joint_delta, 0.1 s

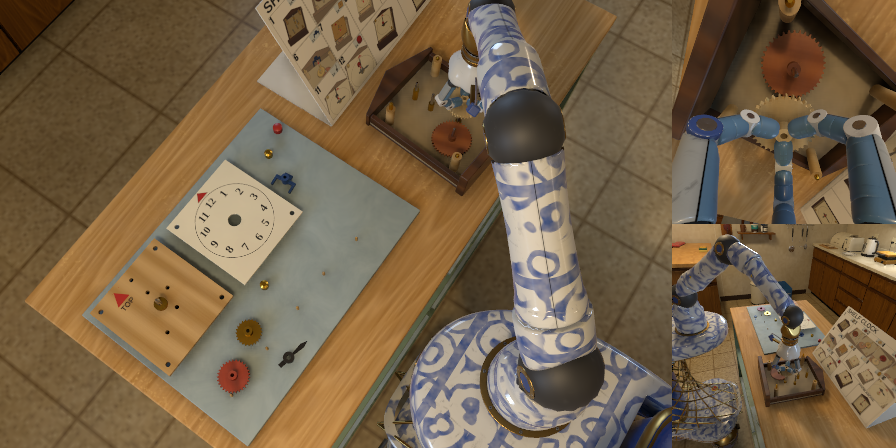R joints 35 44 -20 83 18 57 -59, 417 -399 91, 0 2 -100, 100 -2 0, 10, tips 0 -14 132, 11 6 132, -11 6 132. Torso joints 515. Base. Camera 209 279 1213, 22 -28 -93, -82 -57 -3

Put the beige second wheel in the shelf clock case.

R501509502502501491499490t500505497i492494494m507496496
